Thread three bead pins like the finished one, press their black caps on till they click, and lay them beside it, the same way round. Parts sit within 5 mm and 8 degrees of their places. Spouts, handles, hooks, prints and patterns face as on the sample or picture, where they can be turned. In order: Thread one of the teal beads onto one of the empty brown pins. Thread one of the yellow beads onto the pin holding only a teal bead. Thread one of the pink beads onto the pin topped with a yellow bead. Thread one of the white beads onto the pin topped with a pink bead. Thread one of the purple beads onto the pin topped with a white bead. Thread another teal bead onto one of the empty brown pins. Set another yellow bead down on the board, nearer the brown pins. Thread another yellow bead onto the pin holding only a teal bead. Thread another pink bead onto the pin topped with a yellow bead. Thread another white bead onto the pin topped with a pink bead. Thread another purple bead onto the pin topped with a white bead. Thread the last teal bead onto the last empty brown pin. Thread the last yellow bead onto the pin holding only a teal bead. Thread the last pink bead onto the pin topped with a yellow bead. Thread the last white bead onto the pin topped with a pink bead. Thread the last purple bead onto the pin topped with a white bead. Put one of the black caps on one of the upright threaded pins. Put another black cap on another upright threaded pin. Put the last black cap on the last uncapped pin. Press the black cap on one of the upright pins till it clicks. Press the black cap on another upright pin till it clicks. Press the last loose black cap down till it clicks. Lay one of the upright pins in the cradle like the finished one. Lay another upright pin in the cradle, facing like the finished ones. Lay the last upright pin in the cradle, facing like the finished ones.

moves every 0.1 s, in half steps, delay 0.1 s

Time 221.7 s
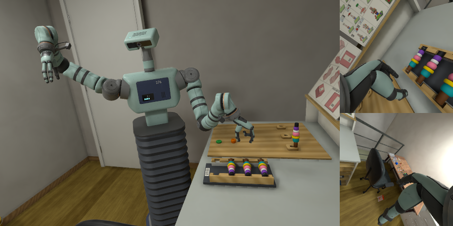C516 R381512467500600500519500402081t513490603i518589604m503590605e350500551 L575606471494600507407492536023t513485604i512436606m505463562e539604532

L582478554469506516500e551514547
L587480553470506515500e554508547
L592482549472506516500e556504546
L596482546472506516500
L598480543470506515500
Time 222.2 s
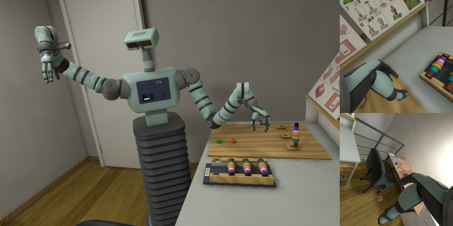C516 R382512467500600500519500402081t513490603i518589604m503590605e350500551 L599601484478595479411489544024t513486604i512435606m505463562e554608545

L599480541470504515500
L599482537471504513500
L600484535471506513500t500501500i500499500
L600484535470506515500
L597486533467504515500
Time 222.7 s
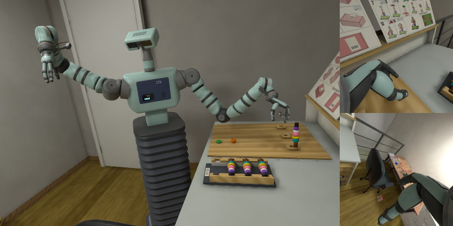C516 R382512467500600500519500402081t513490603i518589604m503590605e350500551 L626596493463582455415491553025t513486604i512435606m505463562e570603554

L586494528468504514500e540468503
L573504523470506515500e534468497
L556522513470506515500
L541542506470504515500
L525564501472504516500
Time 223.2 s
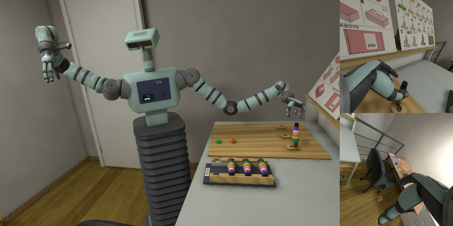C516 R382512467500600500519500402081t513490603i518589604m503590605e350500551 L647597499449558436420496560025t512487604i512435606m505463562e582594556

L512576496473506514500
L500568493478504510500
L494550494486502508500
L493528496
L497506498500500500500
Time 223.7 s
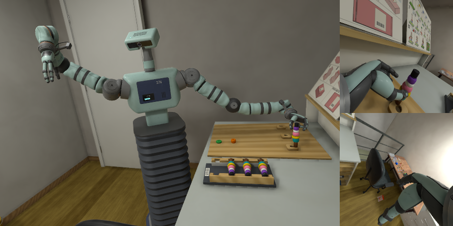C516 R382512467500600500519500402081t513490603i518589604m503590605e350500551 L649614497441537428422500563025t512487604i512435606m505463562e586590557

hold
hold
hold
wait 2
L497496501
hold
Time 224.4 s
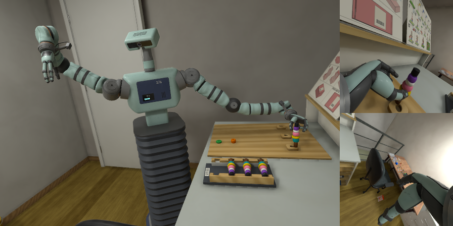C516 R382512467500600500519500402081t513490603i518589604m503590605e350500551 L649614497442538428422500563025t512487604i512435606m505463562e586590557

hold
L489502491
L481508481
L478508478
L482506480t500497500i500504500
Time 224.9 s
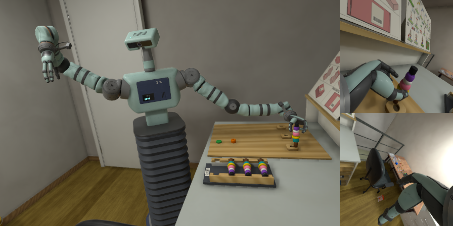C516 R382512468500600500519500402081t513490603i518589604m503590605e350500551 L646615495442538428422500563025t512487604i512435606m505463562e584592556

L488504488t500491500i500509500
L493500496t500497500i500504500
Lt501486497i502514497m500500499
Lt500497500i500505500m500500501
Lt500496499i500505499
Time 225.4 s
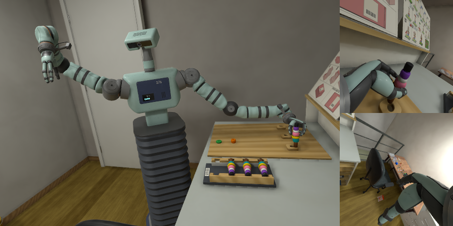C516 R382512467500600500519500402081t513490603i518589604m503590605e350500551 L644617492442538428422500563016t513481604i513441605m505463562e581594554

Lt501484496i502517495m500500498
Lt503472490i505528488
Lt504468487i506530485
Lt504468487i506531486m500500497
L499494502
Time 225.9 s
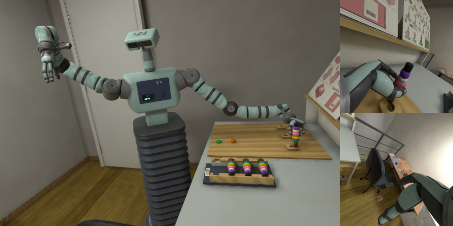C516 R382512467500600500519500402081t513490603i518589604m503590605e350500551 L644617492442538428422500563013t513479604i512444605m506463560e581594554

L499492502m500500497
Lm500500497
L499494502t503471488i505529487
L499494502t503473490i505527489m500500498
L499494502t502474491i504526490m500500498
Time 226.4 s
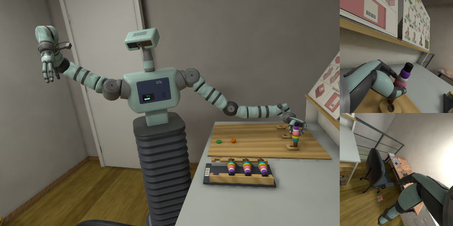C516 R382512467500600500519500402081t513490603i518589604m503590605e350500551 L644616492442538428422500563013t513479604i513444605m506463556e581594554

L499492502t503475491m500500498
L499492502i504525490
L499492502t503476492m500499498
Lt503477492i503524490m500499499
L499494502t502478493i504522492
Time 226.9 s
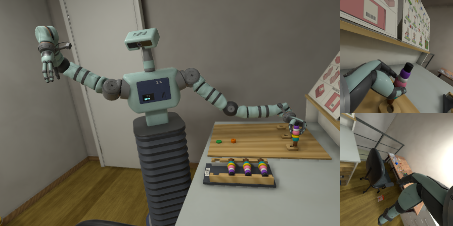C516 R382512467500600500519500402081t513490603i518589604m503590605e350500551 L644615492442538428422500563013t513479604i512444605m506463553e581594554

Lt503479493i504521492
Li504520493
Lt502480494
Lt502479493i503521492
Lt502477492i502524490
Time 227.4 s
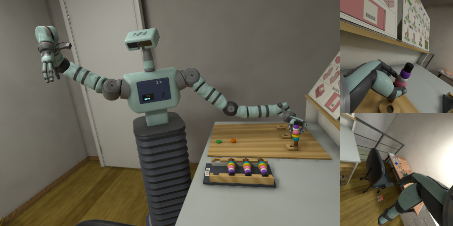C516 R382512467500600500519500402081t513490603i518589604m503590605e350500551 L644615492442538428422500563014t513479604i515444606m506462553e581594554

Lt503475492i502525490
Lt504473491i503526489
Lt504472490i505526489
Lt504473490
Lt503474491i505525490
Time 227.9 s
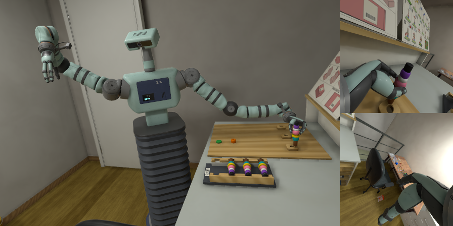C516 R382512467500600500519500402081t513490603i518589604m503590605e350500551 L644615492442538428422500563014t513479604i512444605m506462553e581594554

L499490502
L499472502t502476492i504523491
L496462500507498497500t502477492i504522491
L488466497516496493500i504522492e481512489
L470476491522496487500t502478493
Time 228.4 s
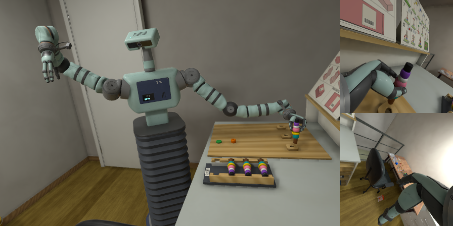C516 R382512467500600500519500402081t513490603i518589604m503590605e350500551 L644610491442540429422499562014t513480604i512444605m506462553e580595554

L441484481525496485500t502477492
L418492474527494486500
L412498472527494486500e430542488
L412500472529496487500e435532484
L414502472530496485500e438524483
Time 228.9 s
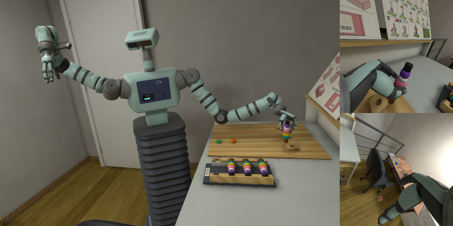C516 R382512467500600500519500402081t513490603i518589604m503590605e350500551 L627608486453563438418495557014t513480604i512444605m506462553e565605550

L417502471530494485500e447520491
L417500471532494486500e469518512
L416502473533496485500e485514517
L416504473531496484500e491508511
L417502471530494485500e501500503
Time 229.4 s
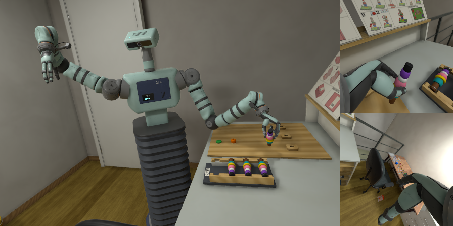C516 R382512467500600500519500402081t513490603i518589604m503590605e350500551 L604610478468585459414491550014t513479604i512444605m506462553e553611550

L417502471532494486500e498494487
L415504470532494486500e488492469
L416506468532494486500e484488460
L418504469532494486500e484484453
L417504471533494485500e463482445
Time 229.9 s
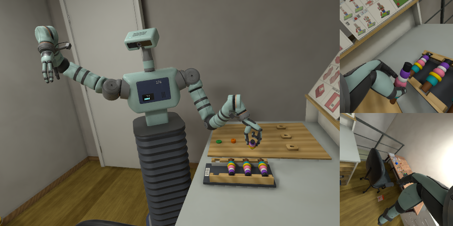C516 R382512467500600500519500402081t513490603i518589604m503590605e350500551 L581613470483598486409491541014t513479604i512444605m506462553e550610545

L417504471531494484500e438480439
L417502471530494485500e427476439
L414504472532494486500e425470443
L413506471530494485500e433464445
L415508470530494485500e445458448
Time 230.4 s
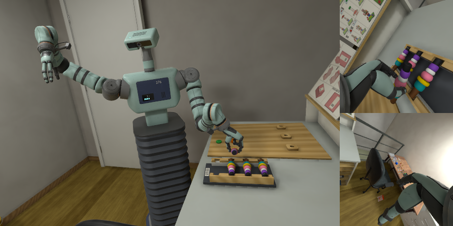C516 R381512467500600500519500402081t513490603i518589604m503590605e350500551 L558615462498599516406493532014t513479604i512444605m506462553e534603530

L422514471530494485500e454452449
L433520476529494487500e462446451
L458526484526494488500
L480524495521496489500
L495512501t501477493
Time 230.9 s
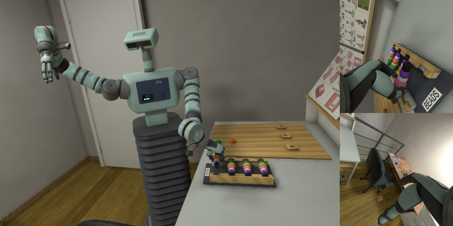C516 R381512467500600500519500402081t513490603i518589604m503590605e350500551 L538620455511589544403499525014t513479604i512444605m506462553e522590516

hold
hold
hold
hold
Lt501478493i504521492
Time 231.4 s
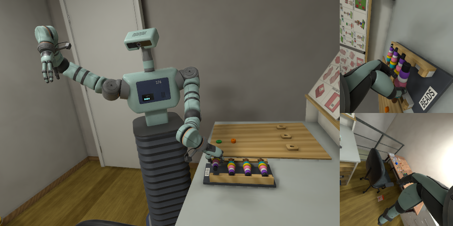C516 R382512467500600500519500402081t513490603i518589604m503590605e350500551 L538622455512587547403500525014t513480604i512444605m506462553e522588514

hold
Li503522492
Lt503474491i503525490
Lt504473490i504526489
L502496504t504475491i505525490
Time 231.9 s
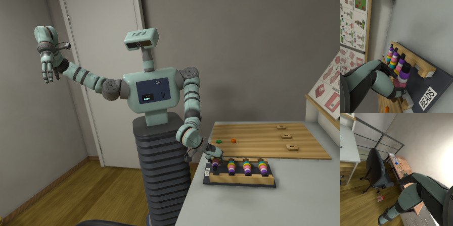C516 R381512467500600500519500402081t513490603i518589604m503590605e350500551 L538622455512587547403500525014t511479604i512444605m506462553e522588514

Li504524491
hold
Lt502476492
hold
Lt507473490i495527487
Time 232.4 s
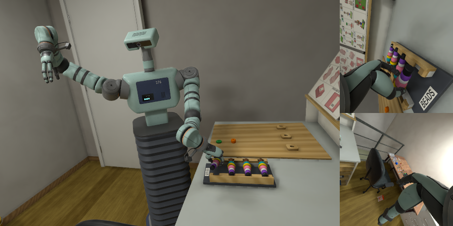C516 R381512467500600500519500402081t513490603i518589604m503590605e350500551 L538622455512587547403500525012t509478604i522445606m506462553e522588514

Lt510470488i495529485
Lt512470487i497531484
Lt512469487i502530485
Lt509471488i503527487
Lt504474490i504524490
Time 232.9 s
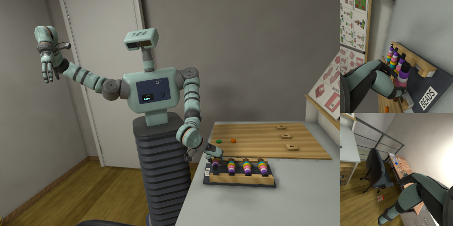C516 R381512467500600500519500402081t513490603i518589604m503590605e350500551 L538622455512587547403500525013t515479604i513445605m506462553e522588514

Lt499476492i504522492
Lt497478493i504520493
Lt496479494
Lt497480494i503519493
Lt498480494
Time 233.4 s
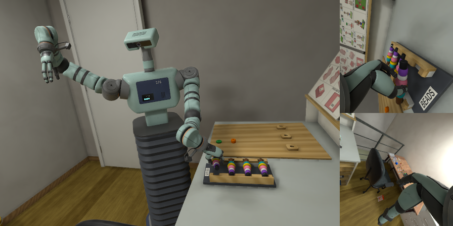C516 R381512467500600500519500402081t513490603i518589604m503590605e350500551 L538622455512587547403500525014t517479604i514444606m506462553e522588514

Lt500479493i501520492
Lt501478493i502521492
Lt501475491i503523490
Lt501474491i504524490
Lt501474490i504525490
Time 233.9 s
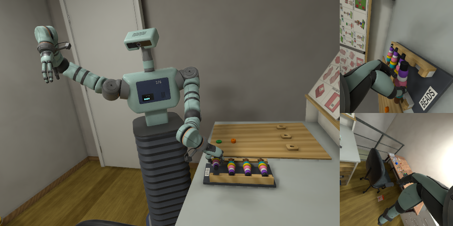C516 R381512467500600500519500402081t513490603i518589604m503590605e350500551 L538622455512587547403500525014t515479604i512444605m506462553e522588514

Lt502472489i503527488
L502502504503500499500t506469487i497530485
L504510505
L504516505503498499500t508469487
L504520505504498500500t505470488i505528488e514490492
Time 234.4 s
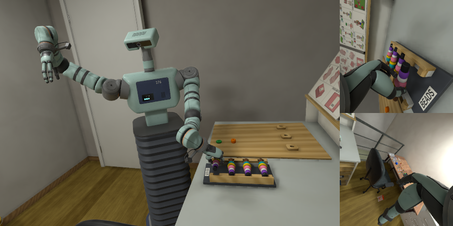C516 R381512467500600500519500402081t513490603i518589604m503590605e350500551 L538623456513587548403500525013t513479604i513444605m506462553e522588514

L502518504503500499500t503472489i505526489e516492493
L502514504t501474490i505525490e512496496
L502510504t500484495i503516495e509496496
L502506504t500497500i501503500e507496497
Lt500501500i500499500e505498496
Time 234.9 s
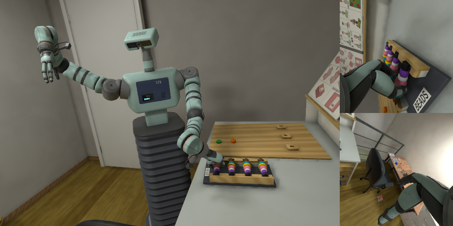C516 R381512467500600500519500402081t513490603i518589604m503590605e350500551 L538628456513585550403500524013t516479604i512444605m506462553e525586513

Lt500501500i500499500
L501496503t500501500i500498500
Lt500502500i500498500
Lt499505500i500494500m500501503
Lt498504500i500495500m500500505
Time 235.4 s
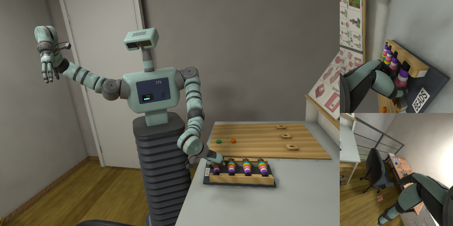C516 R381512467500600500519500402081t513490603i518589604m503590605e350500551 L538629456513585550403500524018t516482605i512441606m506462553e526586513

Lt497502500i500497500m500500505
Lm500500505
Lm500501504
Lm500501504
hold
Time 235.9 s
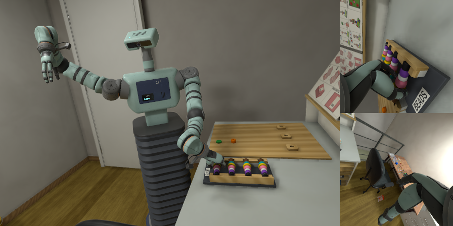C516 R381512467500600500519500402081t513490603i518589604m503590605e350500551 L538629456513585550403500524023t513485605i512436606m506463560e526586513

hold
L501480498
L498458496499502502500t499502500i500498500
L496440502495512504500t499503500i500497500
L498426515493522508500t499502500i500498500
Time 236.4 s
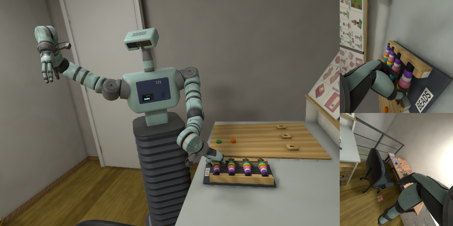C516 R381512467500600500519500402081t513490603i518589604m503590605e350500551 L538624455512586550403500525023t513486605i512436606m506464562e524586513

L502418524491526511500t500506500i500494500
L503418525489526510500t500502500i500498500
L503432523491522506500t500506500i500494500
L501448514495518504500
L502472508498510503500
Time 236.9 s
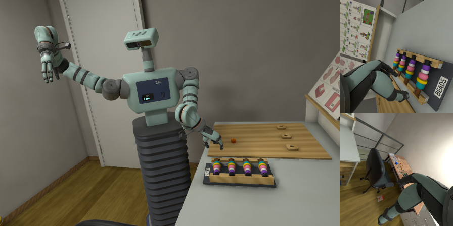C516 R381512468500600500519500402081t513490603i518589604m503590605e350500551 L537604459515591538411495546031t513490605i512431606m506464562e517594520

hold
hold
hold
L501496503
hold
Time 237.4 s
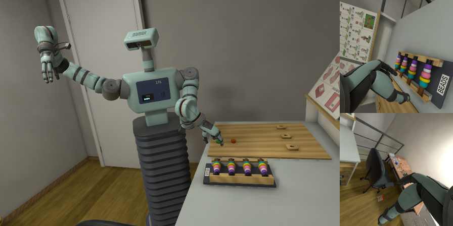C516 R381512467500600500519500402081t513490603i518589604m503590605e350500551 L537601460515592537413494550036t512494605i512427606m506464562e516594521

hold
hold
hold
hold
hold
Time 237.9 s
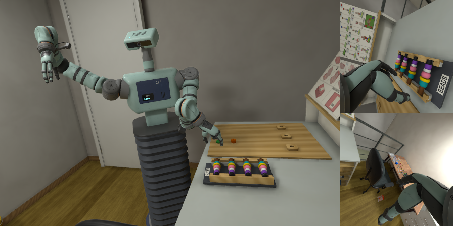C516 R381512467500600500519500402081t513490603i518589604m503590605e350500551 L537601460515592537413494550036t512494605i512427606m506464562e516594521

hold
hold
hold
hold
hold
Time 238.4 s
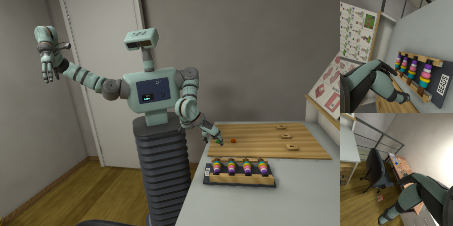C516 R381512467500600500519500402081t513490603i518589604m503590605e350500551 L537601460515592537413494550036t512494605i512427606m506464562e516594521

done
